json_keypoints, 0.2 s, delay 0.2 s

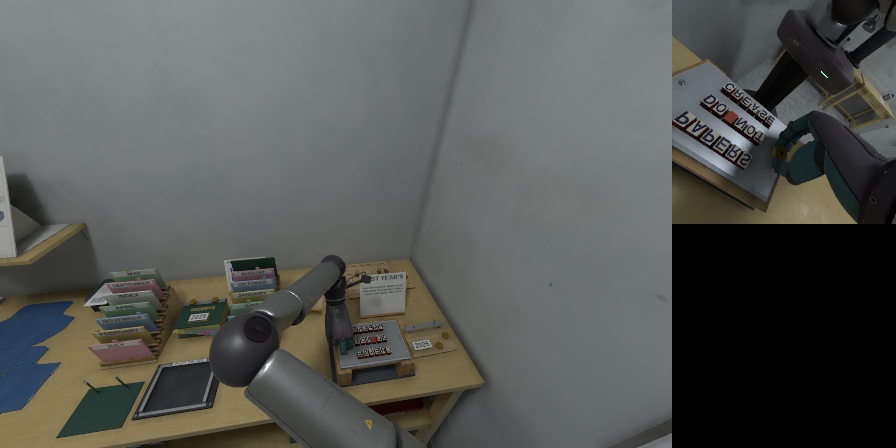R 415 98 108, 2 2 -100, -99 -13 -3, 16, tips 15 31 124, 24 62 125, 6 63 125, -10 43 56, -22 42 51. Base. Camera 31 149 785, 84 -6 -54, -7 -100 0
{"arm": {"points": [412.0, 95.8, 228.0, 432.9, 100.5, 108.5, 396.9, 95.6, 107.5], "thumb": [15.1, 31.2, 123.8], "index": [23.6, 62.3, 125.1], "middle": [6.0, 62.7, 124.9], "ring": [-10.5, 43.0, 55.6], "little": [-22.0, 41.6, 50.6]}, "base": [0.0, 0.0, 0.000]}

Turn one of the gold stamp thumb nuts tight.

{"arm": {"points": [412.7, 95.1, 227.9, 435.4, 91.6, 108.2, 395.2, 105.2, 107.7], "thumb": [15.3, 27.5, 123.8], "index": [23.3, 66.7, 125.1], "middle": [5.8, 66.7, 125.0], "ring": [-10.2, 42.6, 55.7], "little": [-21.3, 40.8, 51.3]}, "base": [0.2, 0.1, 0.000]}
